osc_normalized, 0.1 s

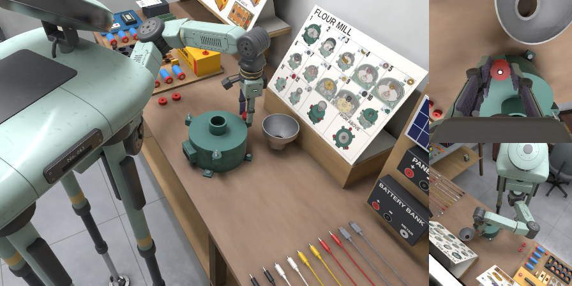R 545 -235 922, 0 0 -100, -72 -69 0, 32. Base. Camera -224 -598 1651, 59 38 -71, 53 -85 0

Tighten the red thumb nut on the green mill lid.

[0.003, 0.002, -0.001, -0.001, 0.000, -0.185, 1.00, 0.000, 0.000, 0.000]
